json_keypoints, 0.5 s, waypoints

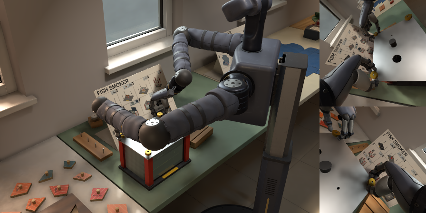R 410 44 186, 0 0 -100, 100 -4 0, 25, tips 15 26 125, 24 67 126, 6 66 125, -10 43 56, -22 42 50. L 503 243 186, 0 0 -100, 1 100 0, 25, tips 15 -27 124, 24 -67 126, 6 -65 125, -10 -43 56, -22 -41 51. Base. Camera -74 1307 1062, 30 -79 -53, -94 -35 -1
{"right": {"points": [410.3, 44.0, 305.9, 387.7, 45.2, 185.9, 432.6, 43.6, 185.9], "thumb": [15.4, 26.3, 125.2], "index": [24.4, 66.5, 126.2], "middle": [6.1, 65.8, 125.3], "ring": [-9.9, 42.8, 55.6], "little": [-21.9, 41.7, 50.5]}, "left": {"points": [503.1, 242.8, 305.5, 502.9, 265.2, 185.5, 502.6, 220.6, 185.5], "thumb": [14.7, -26.5, 124.0], "index": [24.5, -67.2, 125.7], "middle": [5.5, -64.9, 125.1], "ring": [-10.0, -43.3, 55.8], "little": [-21.7, -41.3, 51.2]}, "base": [0.0, 0.0, 0.000]}

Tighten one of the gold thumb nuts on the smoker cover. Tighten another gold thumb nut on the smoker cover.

{"right": {"points": [409.8, 42.0, 305.9, 394.4, 20.0, 186.0, 423.9, 64.5, 185.9], "thumb": [15.4, 22.8, 124.2], "index": [23.4, 70.8, 125.2], "middle": [6.0, 70.9, 125.4], "ring": [-9.9, 40.5, 62.9], "little": [-21.5, 39.7, 56.1]}, "left": {"points": [502.4, 241.9, 305.9, 488.6, 264.6, 186.1, 515.3, 219.8, 185.8], "thumb": [15.1, -23.7, 124.0], "index": [23.5, -70.2, 125.8], "middle": [6.5, -70.8, 125.1], "ring": [-9.9, -41.1, 63.6], "little": [-20.9, -39.4, 57.8]}}
